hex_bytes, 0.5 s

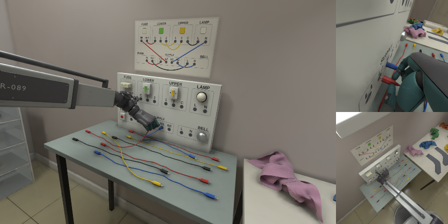R -61 348 797, 26 90 35, 89 -9 -45, 0, tips 17 37 104, 18 63 104, 7 32 70, -7 29 65, -17 30 57. Base. Camera 1191, 2 29 96, 100 -8 0

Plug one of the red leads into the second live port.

78481F7E7800800800FFF80C83D7DE80C7B77E77F98108557F7802845808805831800800800
